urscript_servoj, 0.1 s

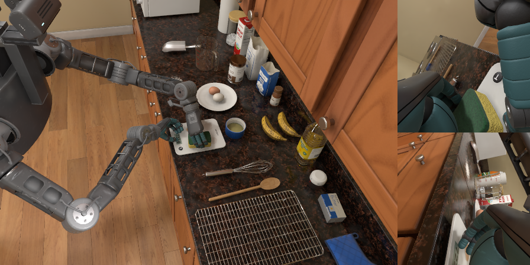R joints 55 22 -76 99 27 -40 -16, 561 104 31, 70 8 -71, 2 99 13, 24, tips 13 29 123, 20 70 125, 4 68 125, -12 70 122. L joints 48 23 -41 78 68 -64 -62, 661 83 35, 38 -4 -92, -10 99 -8, 43, tips 12 -15 125, 21 -73 126, 4 -73 126, -13 -69 122. Torso joints 447. Base. Camera 635 -779 1099, 1 65 -76, 100 4 5
servoj([0.9560, 0.3852, -1.3254, 1.7360, 0.4654, -0.7028, -0.2754]) # right
rq_move(190) # right
set_thumb([0.013, 0.029, 0.123]) # right
set_index([0.020, 0.070, 0.125]) # right
set_middle([0.004, 0.068, 0.125]) # right
set_ring([-0.012, 0.070, 0.122]) # right
servoj([0.8370, 0.4036, -0.7083, 1.3612, 1.1823, -1.1184, -1.0806]) # left
rq_move(141) # left
set_thumb([0.012, -0.015, 0.125]) # left
set_index([0.021, -0.073, 0.126]) # left
set_middle([0.004, -0.073, 0.126]) # left
set_ring([-0.013, -0.069, 0.122]) # left
set_torso([0.447])
set_base([0.000, 0.000, 0.0000])

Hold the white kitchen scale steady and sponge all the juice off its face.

servoj([0.9533, 0.3866, -1.3306, 1.7311, 0.4674, -0.7088, -0.2761]) # right
rq_move(183) # right
set_thumb([0.015, 0.026, 0.124]) # right
set_index([0.021, 0.068, 0.125]) # right
set_ring([-0.012, 0.071, 0.122]) # right
servoj([0.7946, 0.4631, -0.6862, 1.4211, 1.1825, -1.1177, -1.0534]) # left
rq_move(181) # left
set_thumb([0.015, -0.019, 0.125]) # left
set_index([0.021, -0.069, 0.125]) # left
set_middle([0.004, -0.071, 0.125]) # left
set_ring([-0.013, -0.066, 0.122]) # left
